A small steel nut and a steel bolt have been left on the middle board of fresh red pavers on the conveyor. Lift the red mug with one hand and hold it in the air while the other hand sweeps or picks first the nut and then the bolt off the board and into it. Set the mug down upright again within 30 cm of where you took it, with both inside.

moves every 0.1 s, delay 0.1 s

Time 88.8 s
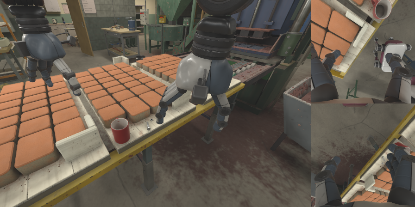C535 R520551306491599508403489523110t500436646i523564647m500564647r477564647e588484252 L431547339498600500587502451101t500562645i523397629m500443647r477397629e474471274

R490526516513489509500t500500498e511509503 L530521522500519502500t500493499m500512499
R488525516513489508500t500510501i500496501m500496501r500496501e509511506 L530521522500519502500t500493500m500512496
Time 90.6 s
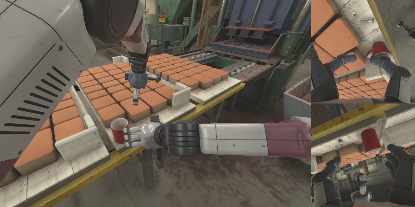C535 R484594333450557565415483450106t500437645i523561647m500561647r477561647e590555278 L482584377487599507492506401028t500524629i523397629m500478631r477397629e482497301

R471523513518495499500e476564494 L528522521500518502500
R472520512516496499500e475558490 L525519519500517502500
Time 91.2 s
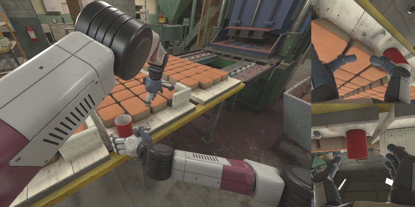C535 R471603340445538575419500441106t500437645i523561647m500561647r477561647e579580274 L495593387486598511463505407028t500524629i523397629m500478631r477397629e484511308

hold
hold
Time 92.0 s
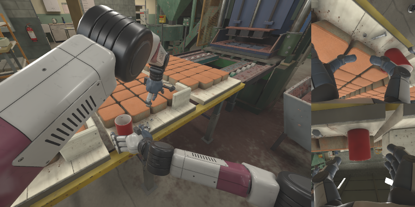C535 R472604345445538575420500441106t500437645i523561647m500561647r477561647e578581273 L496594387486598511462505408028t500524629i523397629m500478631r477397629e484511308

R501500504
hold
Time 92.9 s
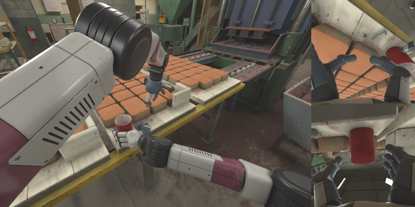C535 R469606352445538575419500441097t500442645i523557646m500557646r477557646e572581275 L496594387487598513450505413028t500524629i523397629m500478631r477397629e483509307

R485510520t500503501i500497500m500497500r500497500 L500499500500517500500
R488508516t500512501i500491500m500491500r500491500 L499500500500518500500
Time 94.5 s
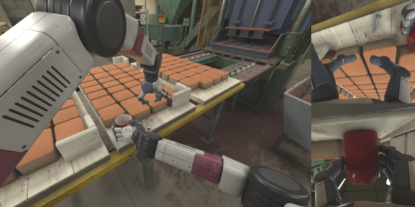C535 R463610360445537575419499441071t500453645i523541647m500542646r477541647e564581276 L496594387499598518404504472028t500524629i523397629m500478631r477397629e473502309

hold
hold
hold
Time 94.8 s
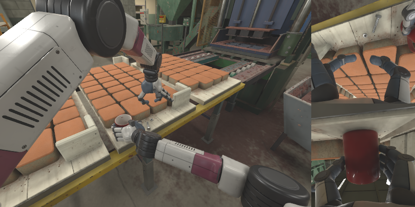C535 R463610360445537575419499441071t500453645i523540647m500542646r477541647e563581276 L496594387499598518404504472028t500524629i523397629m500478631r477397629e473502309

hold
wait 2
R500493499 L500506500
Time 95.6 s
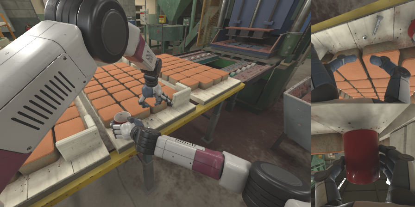C535 R462602360445537575419499441071t500453645i523540647m500542647r477541647e564577278 L496604387499598518404504471028t500524629i523397629m500478631r477397629e474507311

R481479488 L499541501
R480487488 L499532500
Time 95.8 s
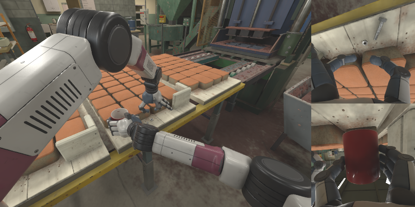C535 R458598357445537574420499441071t500453645i523540647m500542647r477541647e562575279 L495613387499598517404504471028t500524629i523397629m500478631r477397629e474512314

R486493492501500500500e491497502 L500520500
R493497495 L501509500
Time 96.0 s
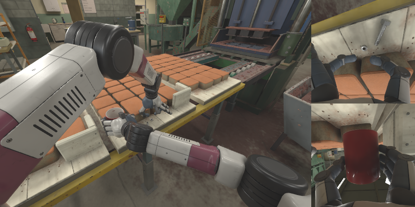C535 R456597356445537575419499441071t500453645i523540647m500542647r477541647e561575279 L495616387499598517404504471028t500524629i523397629m500478631r477397629e475514314

hold
hold
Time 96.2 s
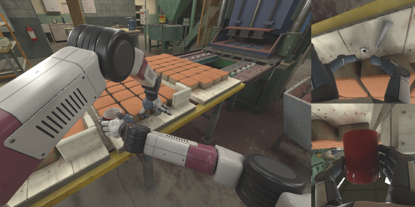C535 R454596355445537575419500441071t500453645i523540647m500542647r477541647e560575280 L495618387499598518404504471028t500524629i523397629m500478631r477397629e475516315

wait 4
R501500500
hold
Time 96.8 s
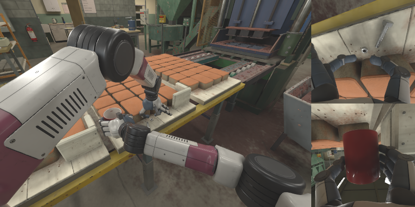C535 R454596355445537575420500441071t500453645i523540647m500542647r477541647e560575280 L495618387499598518404504471028t500524629i523397629m500478631r477397629e475516315

hold
hold
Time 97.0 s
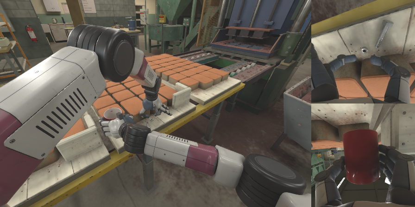C535 R455596355445537575420500441071t500453645i523540647m500542647r477541647e560575280 L495618387499598518404504471028t500524629i523397629m500478631r477397629e475516315

L500504499
L500509499500501499500
L500514499
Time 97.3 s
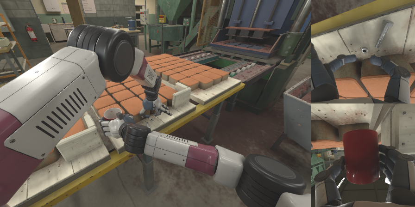C535 R455596355445537575420500441071t500453645i523540647m500542647r477541647e560575280 L496619387499598518404504472028t500524629i523397629m500478631r477397629e475517315

L499515500
L500513500
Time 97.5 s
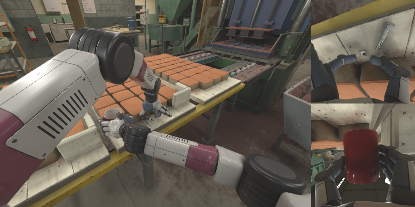C535 R455596355445537575420500441071t500453645i523540647m500542647r477541647e560575279 L495622387500598518404505472028t500524629i523397629m500478631r477397629e474519316

L500509500
hold
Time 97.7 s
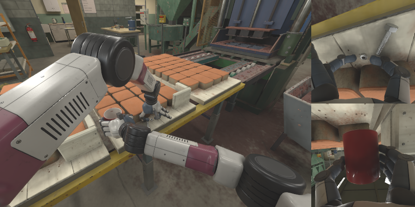C535 R455596355445537575420500441071t500453645i523540647m500542647r477541647e560575280 L495625387500598518404505472027t500523629i523397629m500478631r477397629e474520316

hold
R500500500
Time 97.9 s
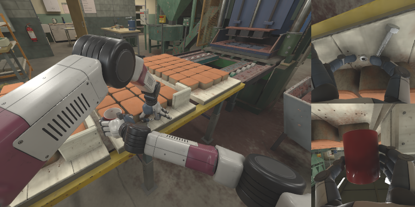C535 R455596355445537575420500441071t500453645i523540647m500542647r477541647e560575280 L495625387500598518404505472027t500523628i523397629m500478631r477397629e475520316

Lt500497501m500504500
Lm500505500
Lt500496501m500505500
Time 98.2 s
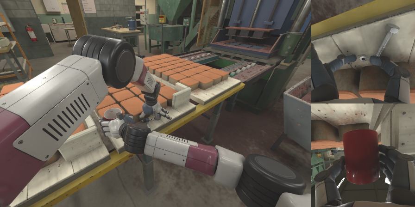C535 R455596355445537575420500441071t500453645i523540647m500542647r477541647e560575280 L495625387500598518404505472026t500523628i523397629m500479631r477397629e475520316

L501502500m500505500
Lt500497500m500505500
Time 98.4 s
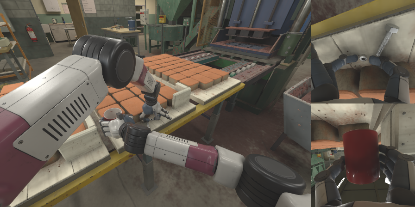C535 R455596355445537575420500441071t500453645i523540647m500542647r477541647e560575280 L495625387500598518404505472020t500520629i523397629m500483631r477397629e475520316

Lt500497500m500505500
Lt500497501m500505500
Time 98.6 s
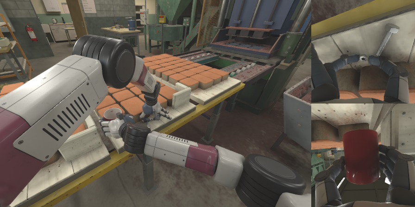C535 R455596355445537575420500441071t500453645i523540647m500542647r477541647e560575280 L495625387500598518404505472016t500519628i523397629m500486631r477397629e475520316

Lt500497501m500505500
Lt500501500m500501499
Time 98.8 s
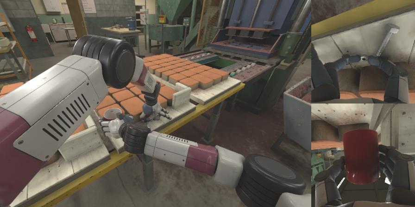C535 R455596355445537575420500441071t500453645i523540647m500542647r477541647e560575280 L495625387500598518404505472013t500518628i523397629m500488631r477397629e475520316

Lt500499499i500502502m500504497r500502502
Lt500497498i500506505m500506495r500506505
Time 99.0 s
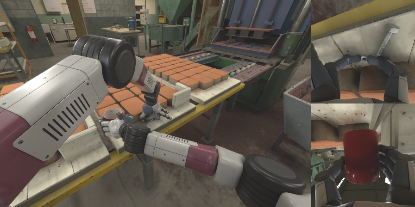C535 R455596355445537575420500441071t500453645i523540647m500542647r477541647e560575280 L495625387500598518404505472012t500518628i523397629m500488631r477397629e475520316

Lm500507496
Lt500495499i500506505m500508497r500506505
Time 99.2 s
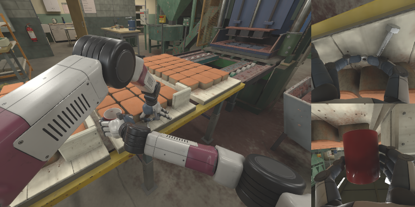C535 R455596355445537575420500441071t500453645i523540647m500542647r477541647e560575280 L495625387500598518404505472011t500518628i523400632m500489629r477400632e475520316

Li500506505r500506505
Li500506505r500506505
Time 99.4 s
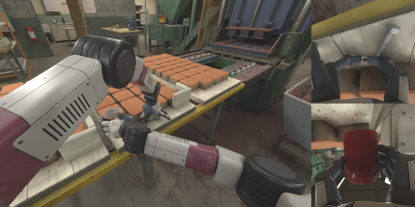C535 R455596355445537575420500441071t500453645i523540647m500542647r477541647e560575280 L495625387500598518404505472010t500517628i523401633m500490630r477403634e474520316

Li500506505r500507505
Li500508506
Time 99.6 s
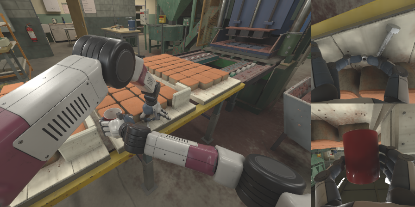C535 R455596355445537575420500441071t500453645i523540647m500542647r477541647e560575280 L495625387500598518404505472010t500517628i523402634m500490630r477407637e474520316

Li500509506
L500499499r500503502
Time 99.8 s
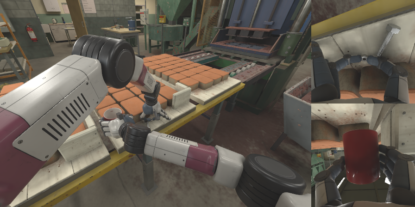C535 R455596355445537575420500441071t500453645i523540647m500542647r477541647e560575280 L496625387501598518404506472010t500517628i523403634m500490630r477411640e474520316

L499495499
L499489499t500494498i500507505m500508496r500503502
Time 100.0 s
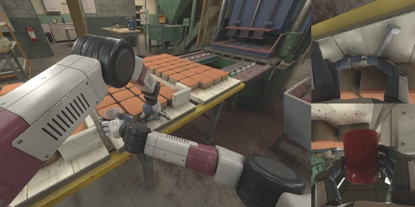C535 R455596355445537575420500441071t500453645i523540647m500542647r477541647e560575280 L496624387501598518404506472010t500517628i523405636m500490630r477412640e474519316

L499481500i500507504r500501501
L496471497i500507504m500509496
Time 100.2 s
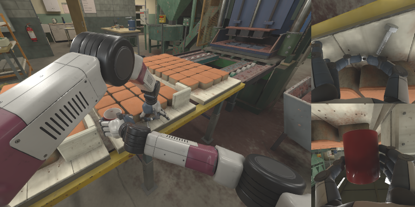C535 R455596355445537575420500441071t500453645i523540647m500542647r477541647e560575279 L495622387501598518404506472010t500517629i523410639m500489631r477413641e474517315

L488461491
L480455485i500507504r500498499
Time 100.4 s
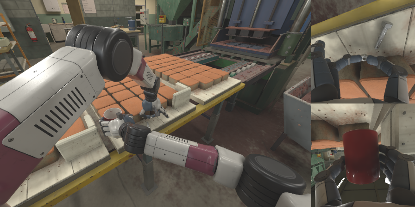C535 R454596355445537575420500441071t500453645i523540647m500542647r477541647e560575279 L494615386500598518404505472009t500516629i523414641m500489631r477413641e472509313

L476454482e486455481
Re500499500 L473455481e485457478
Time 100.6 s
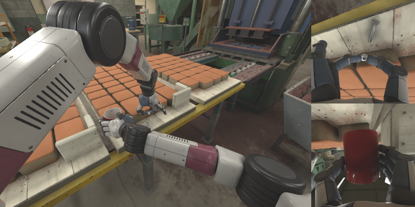C535 R455596355445537575420500441071t500453645i523540647m500542647r477541647e560575280 L490605383501598518404506473009t500517629i523417643m500490631r477412641e469500309

L472456480
L469459477
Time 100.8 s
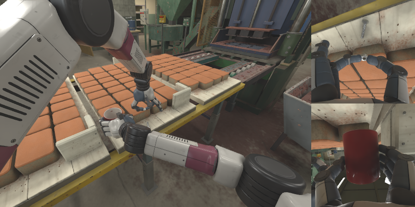C535 R455597355445537575420500441071t500453645i523540647m500542647r477541647e560575280 L484596379501598519404506473009t500517629i523420644m500490631r477412641e465491304

L466463475
L462472472
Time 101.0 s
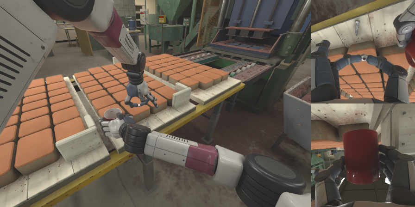C535 R455597355445537575420500441071t500453645i523540647m500542647r477541647e560575280 L477588374501598519404506473009t500517629i523420645m500490631r477412641e460483298

L458484469
L458495469
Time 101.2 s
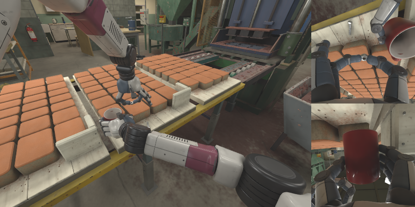C535 R455596355445537575420500441071t500453645i523540647m500542647r477541647e560575280 L469582368501598519404506473009t500517629i523420645m500490631r477412641e454477293

L463502472
L472507479
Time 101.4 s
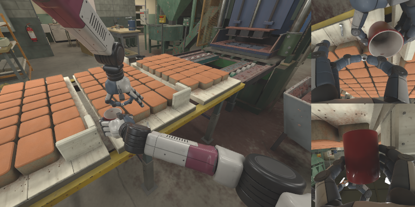C535 R455597355445537575420500441071t500453645i523540647m500542647r477541647e560575280 L461582362501598518404506473009t500517629i523420645m500490631r477412641e449473290

L483511488
L492510495
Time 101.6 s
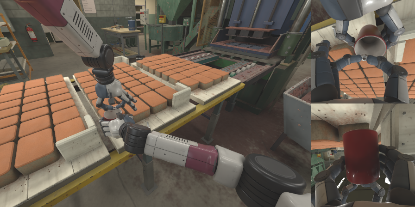C535 R455597355445537575420500441071t500453645i523540647m500542647r477541647e560575280 L456584358501598518404506473009t500517629i523420645m500490631r477412641e447473289

hold
hold
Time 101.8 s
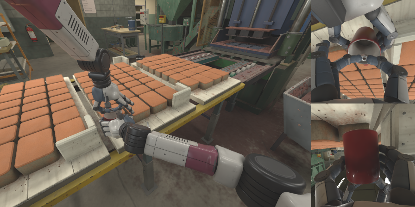C535 R455597355445537575420500441071t500453645i523540647m500542647r477541647e560575280 L454586357500598518404505473009t500517629i523420645m500490631r477412641e446473290

hold
hold
